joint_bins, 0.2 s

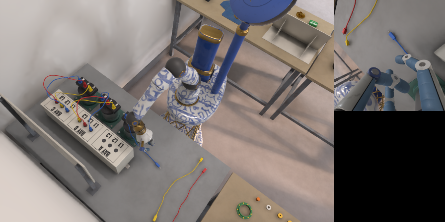R joints 18 27 -4 108 34 58 54, 484 -46 130, 5 45 -89, -11 -88 -45, 33, tips 0 28 103, 20 11 147, -20 12 146. Torso joints 513. Base. Camera 963 143 1488, -47 -13 -87, -42 91 8

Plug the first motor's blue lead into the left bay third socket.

132 135 133 136 154 112 128 60 128 128 128 128 128 128 128 128 128 128 128 128 128
